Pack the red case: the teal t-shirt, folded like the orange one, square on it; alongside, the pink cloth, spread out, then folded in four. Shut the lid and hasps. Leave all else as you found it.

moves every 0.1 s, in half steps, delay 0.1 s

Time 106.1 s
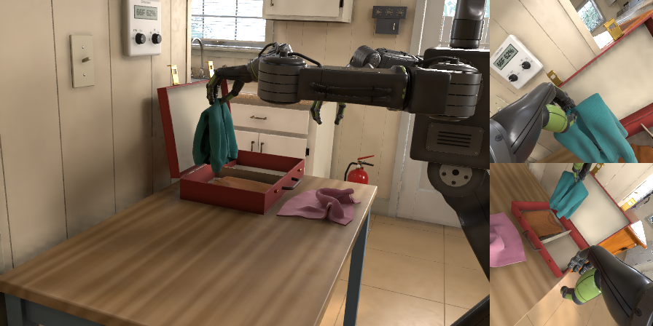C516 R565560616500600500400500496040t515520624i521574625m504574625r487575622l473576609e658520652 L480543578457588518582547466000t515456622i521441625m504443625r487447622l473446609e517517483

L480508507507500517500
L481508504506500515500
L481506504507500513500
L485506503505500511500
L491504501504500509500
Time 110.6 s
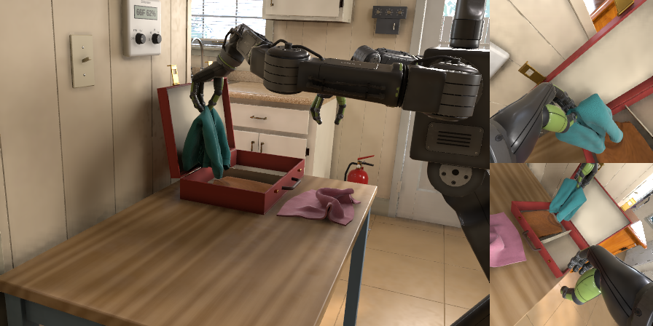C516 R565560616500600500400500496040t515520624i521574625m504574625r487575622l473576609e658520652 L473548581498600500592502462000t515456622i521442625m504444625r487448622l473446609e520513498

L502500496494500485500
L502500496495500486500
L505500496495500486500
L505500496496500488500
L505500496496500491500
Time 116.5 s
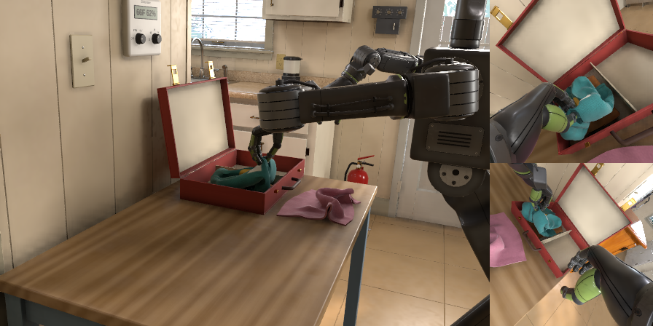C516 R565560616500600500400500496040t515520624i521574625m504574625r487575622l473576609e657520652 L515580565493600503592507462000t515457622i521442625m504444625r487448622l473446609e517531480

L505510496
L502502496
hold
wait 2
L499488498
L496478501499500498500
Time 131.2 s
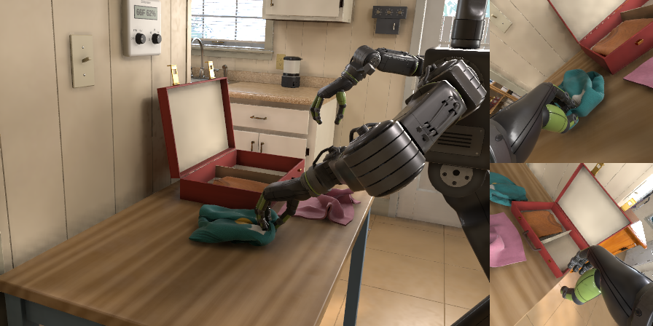C516 R565560616500600500400500496040t515520624i521574625m504574625r487575622l473576609e657520652 L517600501479597509590523463003t515460623i521442625m504442625r487443622l473442609e549537413

L504496499499500496500t500511501i500492500m500493500r500492500l500492500
L504496499499500496500m500495500r500493500l500493500
L503496498496500495500t500506500i500494500m500494500r500494500l500493500
L502496499498500497500t500504500r500496500
hold
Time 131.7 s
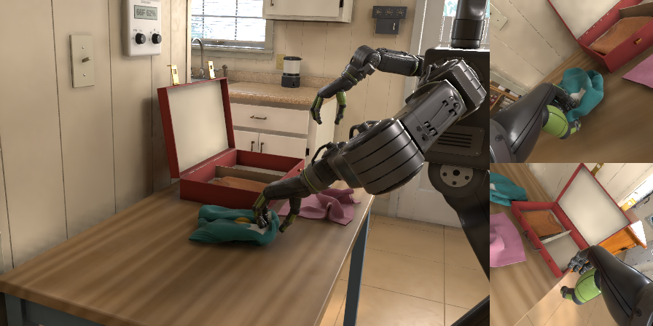C516 R565560616500600500400500496040t515520624i521574625m504574625r487575622l473576609e657520652 L518599500482598507591519462027t515474624i521432625m504432625r487432622l472429609e548536413

hold
L502498499499500498500
hold
hold
L500486500500500497500
L497472500499498496500
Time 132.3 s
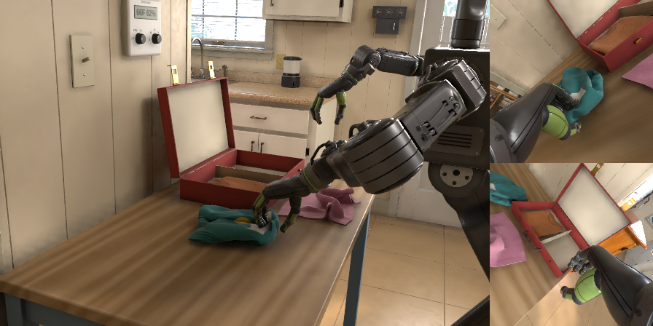C516 R565560616500600500400500496040t515520624i521574625m504574625r487575622l473576609e657520652 L518599500484598506591518462030t515476624i521431625m504431625r487430622l472428609e548536413

L492464499497498492500
L486462498496500491500
L482462496497504492500
L476462495498506494500
L466462495499510496500
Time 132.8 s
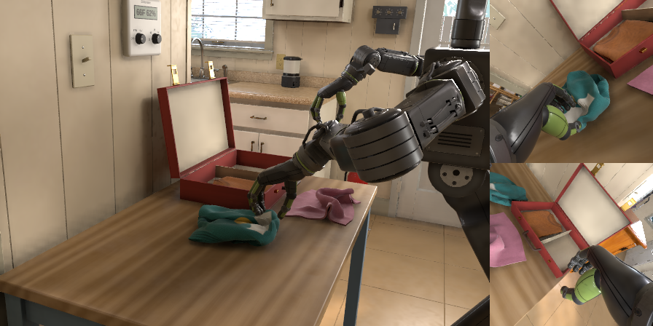C516 R565560616500600500400500496040t515520624i521574625m504574625r487575622l473576609e657520652 L516591500490599504592511462030t515476624i521431625m504431625r487430622l472428609e548531412

L457464492499512496500
L447466489498512497500
L441468486498514497500
L438472486499514496500
L436478487500512497500
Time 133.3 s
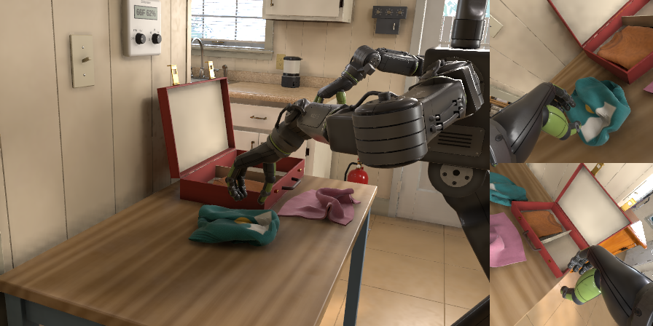C516 R565560616500600500400500496040t515520624i521574625m504574625r487575622l473576609e657520652 L503581497495600503587506451030t515476624i521431625m504431625r487430622l472428609e549526410

L439486487499512498500
L445492488498514497500
L447496489499514498500
L450498489499512498500e484494512
L456498490497512500500
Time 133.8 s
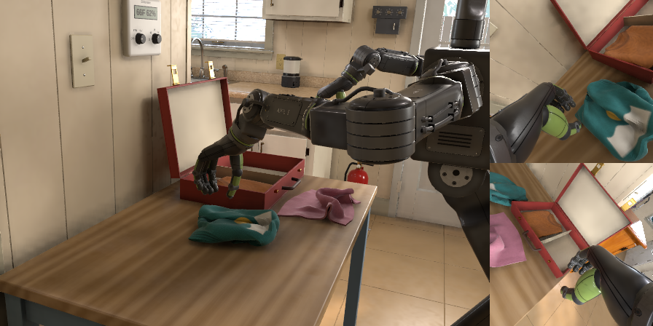C516 R565560616500600500400500496040t515520624i521574625m504574625r487575622l473576609e657520652 L486578494498600502580503441030t515476624i521431625m504431625r487430622l472428609e546526413

L460498492497510500500
L467500492499508498500
L474498494500506500500
L488496497500504500500
L499496498
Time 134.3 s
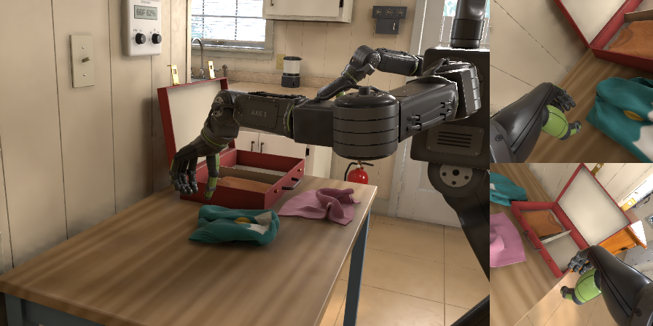C516 R565560616500600500400500496040t515520624i521574625m504574625r487575622l473576609e658520652 L476579492500600501575500434030t515476624i521431625m504431625r487430622l472428609e541526416

L502498499
hold
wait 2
L502498503 B500501500
L504498505 B500502500
L505498504 B500503500
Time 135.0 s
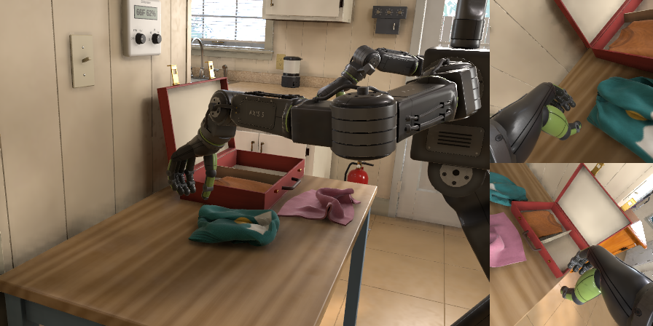C516 R565560616500600500400500496040t515520624i521574625m504574625r487575622l473576609e658520652 L475578492500600501574500433030t515476624i521431625m504431625r487430622l472428609e541526417

L505498504 B500503500
L505498506 B500504500
L506498508 B500505500
L507498510 B501506500
L507498510 B501506500
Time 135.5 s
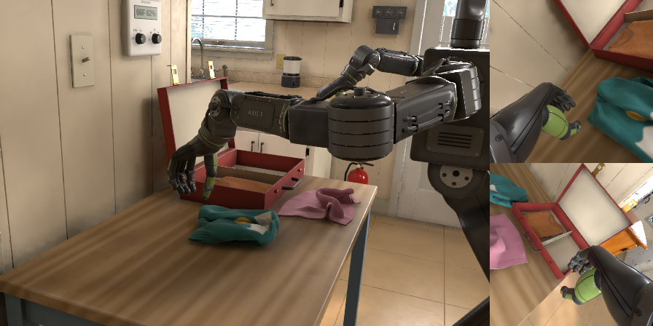C516 R564560614500600500400500496040t515520624i521574625m504574625r487575622l473576609e657520650 L475578492500600501574500433030t515476624i521431625m504431625r487430622l472428609e540526415

L507498513 B500507500
L508498514 B500508500
L511496515 B500508500
L511498515 B500509501
L510498517 B501510501
